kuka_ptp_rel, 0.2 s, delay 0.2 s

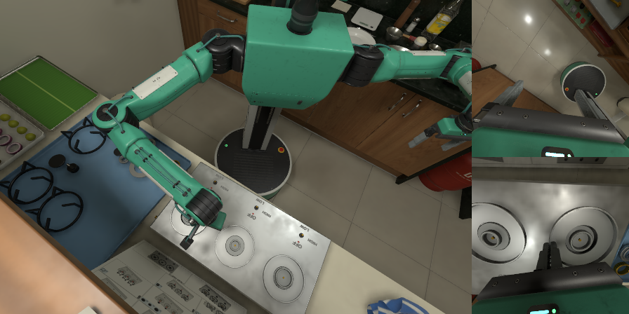R joints 80 46 -84 100 83 -91 70, 593 -238 90, -1 -1 -100, -28 -96 1, 3. L joints 103 105 -81 130 -78 109 -154, 313 504 245, 0 0 -100, 0 -100 0, 110. Torso joints 608. Base. Camera 726 -186 833, -46 4 -89, -6 100 7

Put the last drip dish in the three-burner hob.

R: PTP_REL {A1 -0.33, A2 -0.03, A3 -0.10, A4 -0.19, A5 -0.27, A6 0.31, A7 -0.15}
R: GRIP(0.2)
L: PTP_REL {A1 -0.01, A2 -0.06, A3 -0.01, A4 -0.03, A5 -0.01, A6 -0.01, A7 0.02}
